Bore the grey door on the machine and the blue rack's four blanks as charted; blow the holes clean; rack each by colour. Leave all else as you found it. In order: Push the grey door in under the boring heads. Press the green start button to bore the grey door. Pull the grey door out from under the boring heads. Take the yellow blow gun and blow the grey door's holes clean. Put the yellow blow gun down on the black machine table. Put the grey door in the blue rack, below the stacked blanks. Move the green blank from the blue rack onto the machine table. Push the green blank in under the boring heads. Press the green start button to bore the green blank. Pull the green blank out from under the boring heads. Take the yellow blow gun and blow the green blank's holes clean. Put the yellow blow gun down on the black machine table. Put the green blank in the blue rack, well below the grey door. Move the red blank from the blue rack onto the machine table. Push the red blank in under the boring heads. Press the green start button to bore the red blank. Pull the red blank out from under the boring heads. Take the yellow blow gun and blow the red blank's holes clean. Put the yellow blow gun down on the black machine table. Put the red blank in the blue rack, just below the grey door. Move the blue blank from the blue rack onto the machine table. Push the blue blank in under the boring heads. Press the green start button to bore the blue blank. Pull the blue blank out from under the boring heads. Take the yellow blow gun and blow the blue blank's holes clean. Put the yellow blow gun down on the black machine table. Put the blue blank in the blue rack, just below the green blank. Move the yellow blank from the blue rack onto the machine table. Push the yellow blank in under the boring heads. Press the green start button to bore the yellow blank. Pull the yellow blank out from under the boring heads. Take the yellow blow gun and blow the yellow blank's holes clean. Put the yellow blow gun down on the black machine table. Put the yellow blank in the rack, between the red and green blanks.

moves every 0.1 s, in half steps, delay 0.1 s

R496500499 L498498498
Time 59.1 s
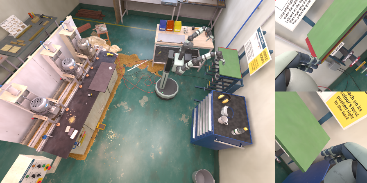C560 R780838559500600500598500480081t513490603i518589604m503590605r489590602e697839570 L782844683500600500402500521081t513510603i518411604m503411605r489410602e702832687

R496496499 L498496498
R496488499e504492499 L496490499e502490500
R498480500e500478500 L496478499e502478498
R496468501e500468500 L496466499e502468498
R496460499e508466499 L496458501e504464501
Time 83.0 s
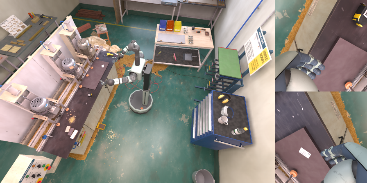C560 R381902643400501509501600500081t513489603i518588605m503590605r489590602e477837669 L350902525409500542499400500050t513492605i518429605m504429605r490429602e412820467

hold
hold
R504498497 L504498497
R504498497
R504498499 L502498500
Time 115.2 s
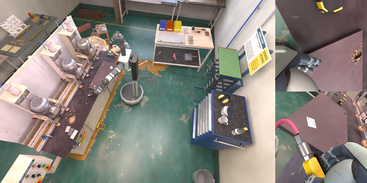C560 R371925695524597492455504411026t518523604i516564605m503559605r490557602e409823707 L325919513471504595499400504081t513511603i518411604m503410606r490410602e389839482

R509456399490514467500
R492460394491514469500t494537481
R482464394491514469500
R480468398491514471500r501495498
R483474416492512475500
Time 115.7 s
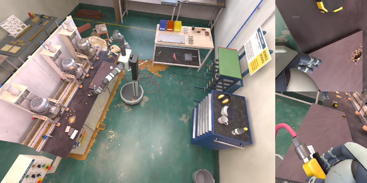C560 R372914667549585479444512418026t514522604i516563605m503560605r490558602e406815700 L325919513471504595499400504081t513511603i518411604m503410606r490410602e389839482

R490482441495508483500r501493498
R494488466496504490500
R500492488t499539480i502478493m501488496r500494499
hold
hold
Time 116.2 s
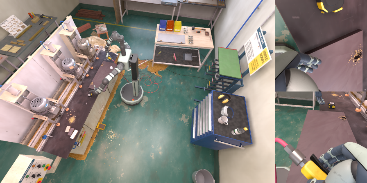C560 R370910652558577473441518422027t511521604i516562605m503559604r490559602e402816697 L325919513471504596499400504081t513511603i518411604m503410606r490410602e389839482

R500498502
hold
Rt503539480i499480494r500492498
hold
hold
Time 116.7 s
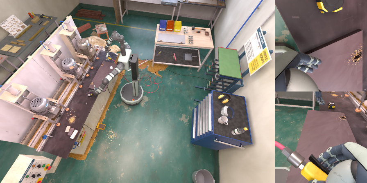C560 R370910652558577473440517422027t509521604i519561605m504559605r490560602e402816697 L325919513471504596499400504081t513511603i518411604m503410606r490410602e389839482

Rt504539480
hold
Rt505539479
hold
hold
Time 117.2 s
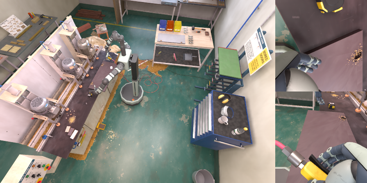C560 R370910652558577473440517422027t510521604i519561605m504559605r490560602e402816697 L325919513471504595499400504081t513511603i518411604m503410606r490410602e389839482

hold
hold
Rt505539480i499479493m500489497r500493498
hold
hold
hold
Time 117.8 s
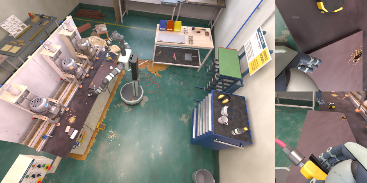C560 R370910652558577473440517422027t512521604i518561605m503559605r490559601e402816697 L325919513471504596499400504081t513511603i518411604m503410606r490410602e389839482

hold
R503502516499496504500
R504506536499492508500
R505512562500486514500
R507518586502480522500
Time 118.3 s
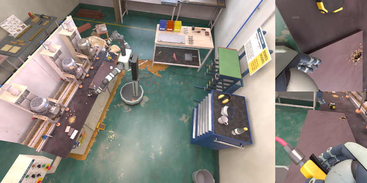C560 R370910656557578474442516420027t513520604i518562605m503559605r490558601e403816698 L325919513471504596499400504081t513511603i518411604m503410606r490410602e389839482

R509520602500478526500
R508522608500476526500
R510524608502474526500
R510524608502474526500
R510522604502476526500
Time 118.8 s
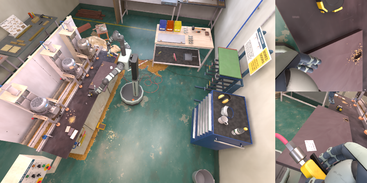C560 R371917682541590485456505410027t514520604i518562605m503558605r490558601e406819703 L325919513471504596499400504081t513511603i518411604m503410606r490410602e389839482

R510522596502478524500
R509516574503482518500
R506508548502488512500
R504502522
R501500506501496504500
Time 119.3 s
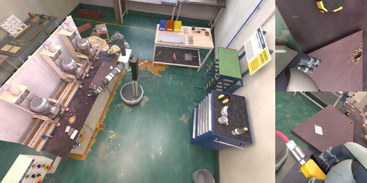C560 R372922704526596492470500404027t515521604i518562605m503558605r490557601e408827708 L325919513471504595499400504081t513511603i518411604m503410606r490410602e389839482

R500498500
hold
hold
R497506505
R490518510501498504500
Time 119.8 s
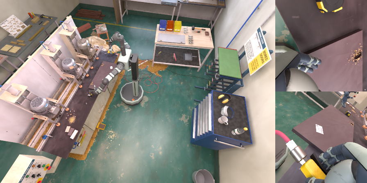C560 R372922705525597492471500404027t515521604i518562605m503558605r490557601e409827708 L325919513471504596499400504081t513511603i518411604m503410606r490410602e389839482

R481536519501500508500
R471552529504500510500
R465560534504498511500t500540480
R465562534502498512500
R476556526502498510500
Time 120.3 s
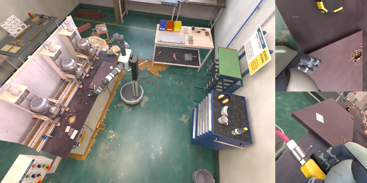C560 R367932711520598494471500404027t515521604i518562605m503558605r490557601e406841710 L325919513471504595499400504081t513511603i518411604m503410606r490410602e389839482

R487546517503498508500
R493536505
R498528500
R502520498
R502512498
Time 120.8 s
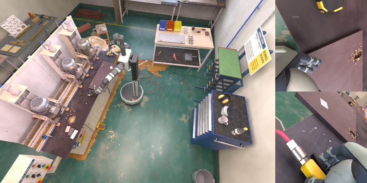C560 R361947716514599496472500404027t515521604i518562605m503558605r490557601e406859709 L325919513471504596499400504081t513511603i518411604m503410606r490410602e389839482

R502504498t499539480i499478493r500494498
hold
hold
Rt498528489i500485496m500493498r500496499
Rt499507499i500496500m500498500r500499500
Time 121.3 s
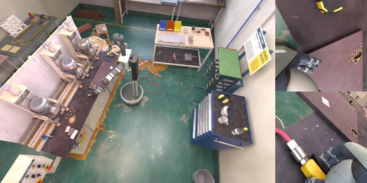C560 R361949716514599496472500404027t514521604i517562605m503558605r489557601e406861708 L325919513471504596499400504081t513511603i518411604m503410606r490410602e389839482

Rt500499500i501500500m500501500r500501500
Ri501501500
Rt497503499m500501500r500502500
Ri500498500m500501500r500502500
R502498500500500500500t497506499i500499500m500502500r500504500
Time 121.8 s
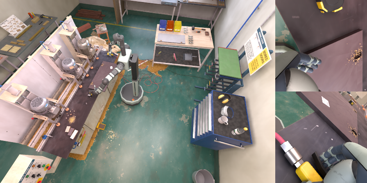C560 R361948716514599496472500404041t517510605i517567605m503561605r489559601e406861708 L325919513471504595499400504081t513511603i518411604m503410606r490410602e389839482

Rt496502499i500503500m500506500r501509500
R504500499t496499499i501507499m500510499r501512500
Rt496497499i501510499m501513498r500513500
Rt497493500i501513499m501515498r500511500
Rt499489500i500510500m500511500r500510501
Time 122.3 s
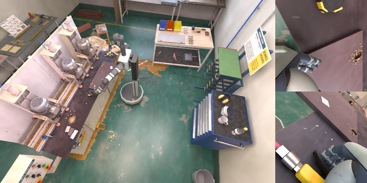C560 R361948716514599496472500404054t513508604i518576605m503573605r490572602e406861708 L325919513471504595499400504081t513511603i518411604m503410606r490410602e389839482

Rt501492500i500504500m500504501r500506501
Rt501496500i500499500m499499501
R502494500i500497501
R502484500501500504500i500497500
R504470499504500510500i500497500m500499500
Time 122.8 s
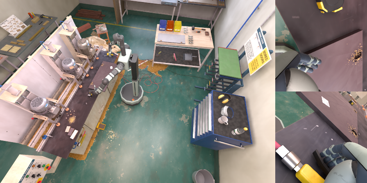C560 R361948716514599496472500404072t512498604i518584605m503581605r490581603e406860708 L325919513471504595499400504081t513511603i518411604m503410606r490410602e389839482

R504454499504500513500
R506448499503500516500
R506456499502500514500
R504470499504500510500
R502486500
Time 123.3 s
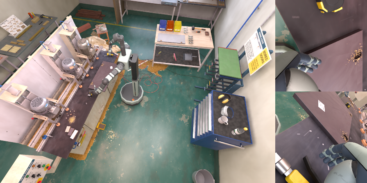C560 R361938716502600499472500404070t512498604i518581605m503581605r490581603e408845711 L325919513471504596499400504081t513511603i518411604m503410606r490410602e389839482

hold
hold
R502498500
R502500500
R504506499
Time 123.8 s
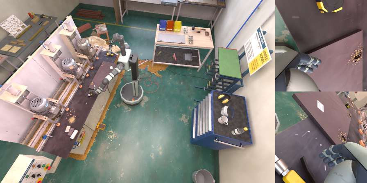C560 R361936716500600500472500404070t512498604i518581605m503580605r490581603e408842711 L325919513471504595499400504081t513511603i518411604m503410606r490410602e389839482

R504514499500502500500
R504524499500506500500
R504532501500506500500
R504534501498504500500
R504532499
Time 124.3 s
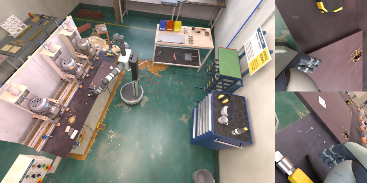C560 R361941716501600500469500405070t512498604i518581605m503580605r490581603e408846711 L325919513471504596499400504081t513511603i518411604m503410606r490410602e389839482

R504526499500502500500
R502520500
R502514500
R502508500
hold
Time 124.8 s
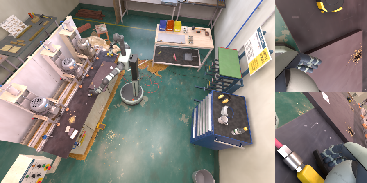C560 R362948716501600499468500405070t512498604i518581605m503580605r490581603e408853711 L325919513471504596499400504081t513511603i518411604m503410606r490410602e389839482

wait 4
R504498497
hold
hold
Rt501502500i500498500m500499500r500501500
Rt501505500i500495500m500496500r500497500
Rt500506500i500493500m500495500
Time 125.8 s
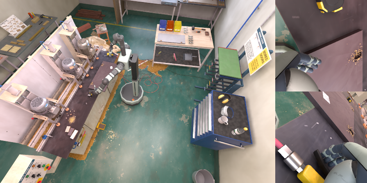C560 R362949716501600499468500405070t512498604i518581605m503580605r490582603e408854711 L325919513471504595499400504081t513511603i518411604m503410606r490410602e389839482

Rt500506500i500494500m500495500r500496500
Rt500506500i500494500m500495500r500496500
Rt500506500i500494500m500495500r500496500
Rt500506500i500499500m500495500r500496500
Rt500501500m500495500r500496500
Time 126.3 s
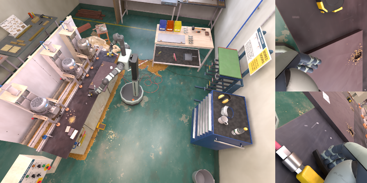C560 R362949716501600499468500405053t513507604i518571605m503573605r490576603e408854711 L325919513471504595499400504081t513511603i518411604m503410606r490410602e389839482

Rm500495500r500496500
Rm500495500r500496500
Rm500495500r500496500
R502498500t500512499i500493500m500498499r500493500
Rt502531494i499483498m500494498
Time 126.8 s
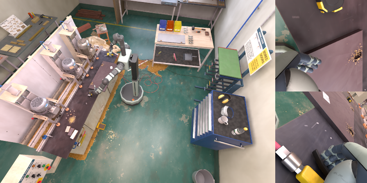C560 R362949716501600499468500405050t513507604i518572605m503567605r490570603e408854711 L325919513471504596499400504081t513511603i518411604m503410606r490410602e389839482

Rt504545485i499475496m500489497
Rt504542484i499475495m501487497
R502492498t500534484i500472492m501483496r500499500
R500482498i501470490m501483495r500495500
R500468498t496533484i501470490r500492500
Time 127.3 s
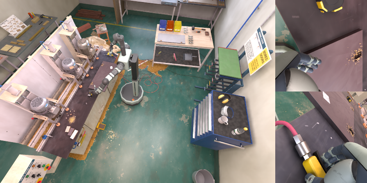C560 R362949716501600499467500406026t519525603i516566605m503562604r490564603e408853711 L325919513471504596499400504081t513511603i518411604m503410606r490410602e389839482

R501452496t495535482m500487495
R505442483499500496500i501473491m500488496e504436499
R512438463498504490500t493536481
R522440439495508483500
R531440420494512475500
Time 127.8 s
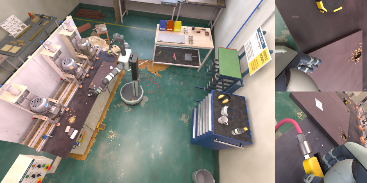C560 R363938714503600499466500406024t521523604i513562605m502557604r490557603e409839711 L325919513471504596499400504081t513511603i518411604m503410606r490410602e388839482

R537442410493514471500t491536481i504472490
R539442406491514469500
R532446401490516467500
R522450401490516467500t494537481i500474491m501487495r500493498
R507454397491514469500i499476492r500491497
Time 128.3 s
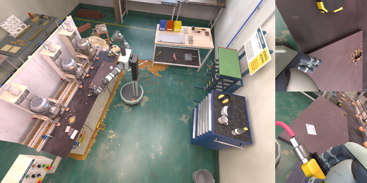C560 R373922689530595489452505412026t514521604i518562605m503559605r490558603e409819705 L325919513471504595499400504081t513511603i518411604m503410606r490410602e388839482

R490462394491514469500
R481466392491514469500
R480470398491514471500
R484474418494512477500
R490482443495508485500
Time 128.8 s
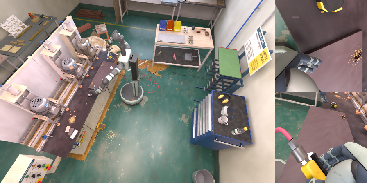C560 R371912661553581476443514419026t513520604i516561605m503558605r489557602e404815699 L325919513471504595499400504081t513511603i518411604m503410606r490410602e388839482

R495488468494504491500
R498494490
Rt498539480m501488496r501494498
hold
hold
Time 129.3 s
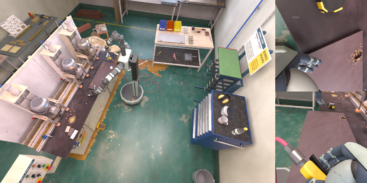C560 R370909652558576472440517422027t512520604i516561605m503558604r489557602e402816697 L325919513471504596499400504081t513511603i518411604m503410606r490410602e388839482

hold
hold
hold
Rr500494499
hold
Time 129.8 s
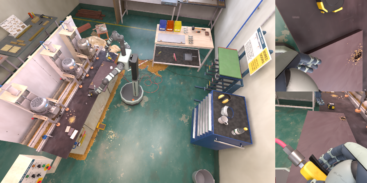C560 R370909652558576472440517422027t511520604i516560605m503558604r490558602e402816697 L325919513471504596499400504081t513511603i518411604m503410606r490410602e388839482

hold
hold
hold
hold
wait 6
R503500518501494504500
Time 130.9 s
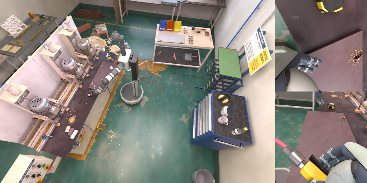C560 R370909652558576472440517422027t510520604i516560605m503558604r489558602e402816697 L325919513471504596499400504081t513511603i518411604m503410606r490410602e388839482

R504506538500490510500
R505512562501486516500t501540480m501489496
R507518586501482520500
R509520602500478524500
R510522608500474526500
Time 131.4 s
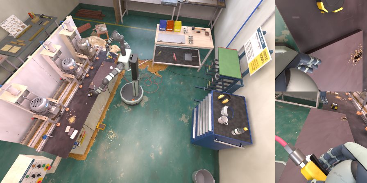C560 R370912664552582478446512417027t510520604i516560605m503558605r489558602e404816699 L325919513471504596499400504081t513511603i518411604m503410606r490410602e388839482

R509524610503474528500
R509526610503476528500
R510524604502476526500
R510520594502476524500
R509514574503482520500t502539480r501492498
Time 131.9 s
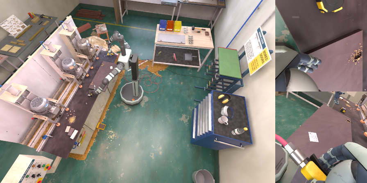C560 R371920693534593489463502407027t511520604i516560605m503558605r489558602e407822705 L325919513471504596499400504081t513511603i518411604m503410606r490410602e388839482

R506510550502488512500
R504504524501492506500
hold
hold
hold
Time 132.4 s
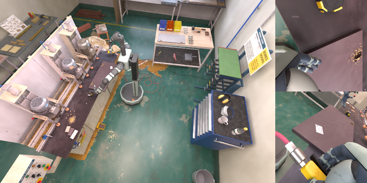C560 R372922705526596492471500404027t512520604i516560605m503558604r489558603e408827708 L325919513471504595499400504081t513511603i518411604m503410606r490410602e388839482

R497508505501498504500
R488522514501498506500
R478540524501500508500
R469554532502500510500
R467562534504498511500
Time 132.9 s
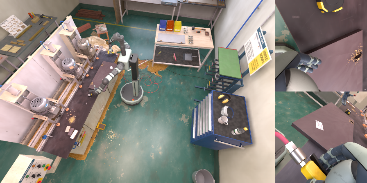C560 R369927708522597493471500404027t512520604i516560605m503558604r489557603e407833709 L325919513471504595499400504081t513511603i518411604m503410606r490410602e388839482

R469560532504498511500
R476552524504498510500
R486544515501498508500
R495534505
R500528500
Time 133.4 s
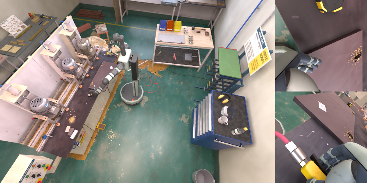C560 R361943716514599495472500404027t512520604i516560605m503558604r489557603e406855709 L325919513471504595499400504081t513511603i518411604m503410606r490410602e389839482

R502518498
R502510498
hold
hold
R502498498
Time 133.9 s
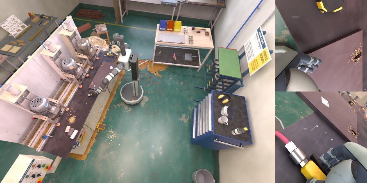C560 R361948716514599495471500404027t512520604i516560605m503558604r489557603e406861708 L325919513471504596499400504081t513511603i518411604m503410606r490410602e389839482

hold
Rt500533486i501480493m500491497r500494498
Rt499514496i501493498m500497499r500498499
Rt499500500i500501500m500501500r500501500
Rt499500500
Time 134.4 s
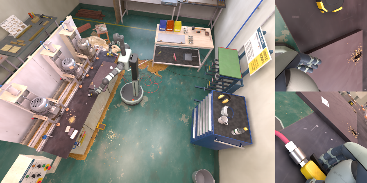C560 R361948716514599495472500404027t513519604i516560605m503558604r489557602e406861708 L325919513471504595499400504081t513511603i518411604m503410606r490410602e389839482

Rt498501499m500501500r500502500
Ri500497500r500502500
Rt496506499i500498500m500501500r500503500
Rt496504499i501502500m501505500r500508500
Rt497501500i502506500m501509500r501510500
